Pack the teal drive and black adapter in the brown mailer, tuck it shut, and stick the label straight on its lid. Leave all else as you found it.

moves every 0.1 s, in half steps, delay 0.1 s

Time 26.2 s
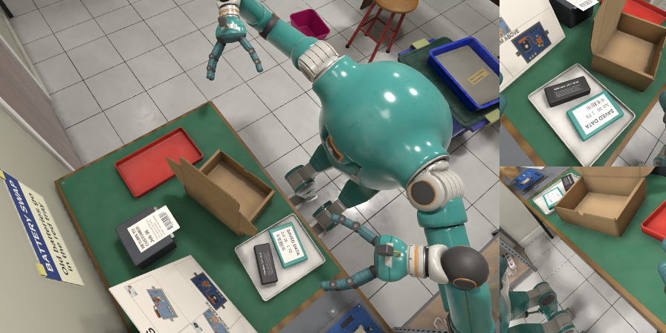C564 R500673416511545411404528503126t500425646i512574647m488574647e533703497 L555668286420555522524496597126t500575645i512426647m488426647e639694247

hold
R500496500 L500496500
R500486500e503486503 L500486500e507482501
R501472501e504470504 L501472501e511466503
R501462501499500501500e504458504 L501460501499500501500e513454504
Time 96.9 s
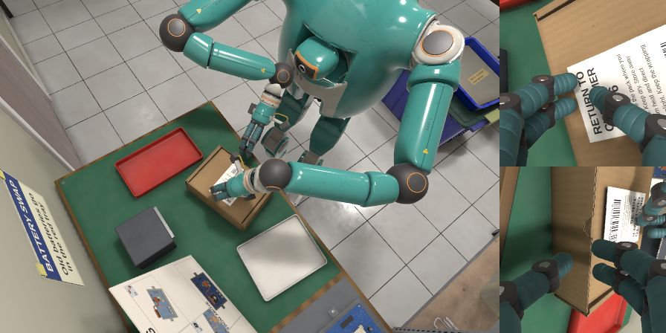C564 R509704367461561431470421447016t500483646i512515646m488516647e462649423 L494704335450585516580538546010t500514646i512487647m488487647e597656321

R483548506489498506500 L544508552
R484530499494498503500e497510511 L546510558
R492514497 L546512558
L539508551
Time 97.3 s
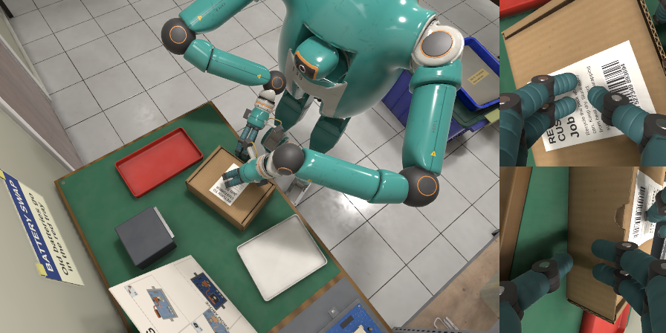C564 R506713368460555426474416452016t500483646i512515646m488516647e461655427 L503705346450585516580539546009t500513646i512487647m488487647e604658320

L517494523
L489480494
L455478463t500502500
L432486446t500497499
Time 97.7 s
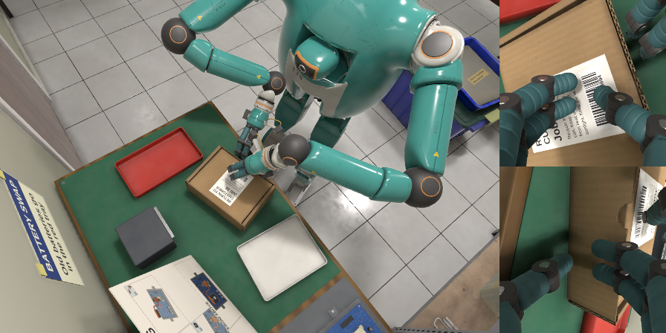C564 R506713368460555426474416451016t500483646i512515646m488516647e461655427 L504702348450585516580538546014t500518647i512487647m488487647e606658320

L424496438t500496498
L427504440
L449516460t500498499
L477522483
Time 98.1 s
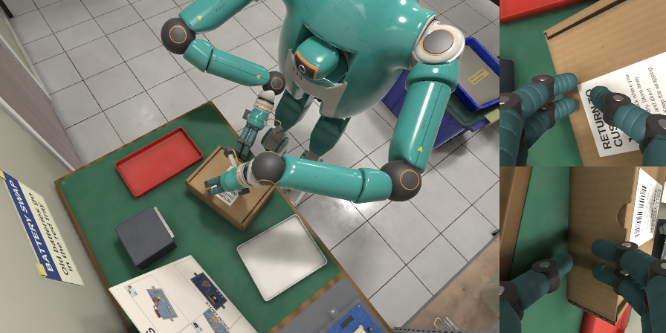C564 R506713367460555426474416451016t500483646i512515646m488516647e461655427 L488702336450585517580537546010t500514645i512487647m488487647e593655322

L507518510e508504500
L527508533e527504493
L545506557e540510489
L555508572e544516490
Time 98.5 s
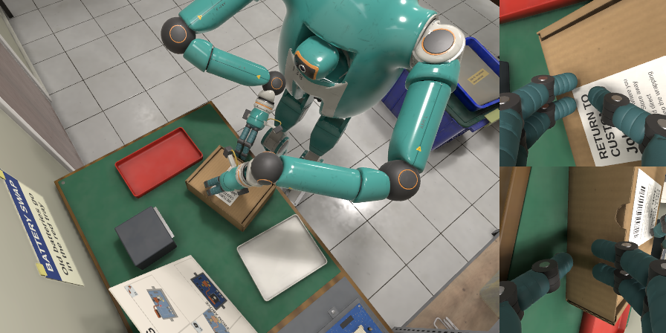C564 R506713367460555426474416451016t500483646i512515646m488516647e461655427 L491704340450585517580538546008t500513645i512487647m488487647e593656323

L558508575e542514492
L552504564t500502501
L528492528
L503478486t500503502
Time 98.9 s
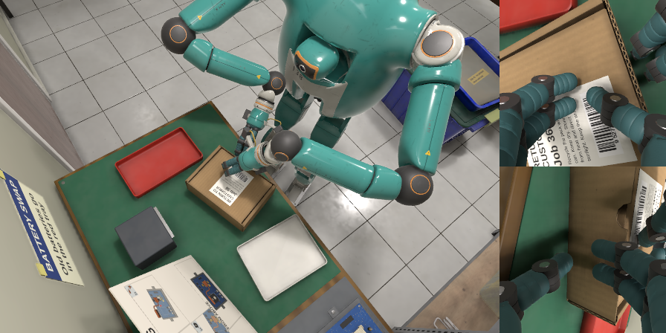C564 R506713368461555426474416451016t500483646i512515646m488516647e461655427 L502705354450585516580538546007t500512645i512487647m488487647e601659321

L485476439t500501501
L478484407
L476496394
L479504400
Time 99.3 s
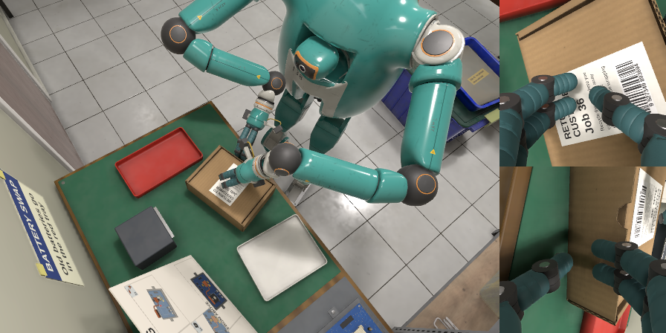C564 R506713368460555426474416451016t500483646i512515646m488516647e461655427 L499701339450585517580538546009t500514646i512487647m488487647e602655320

L486516432
L494522469
L513518507
L528508534
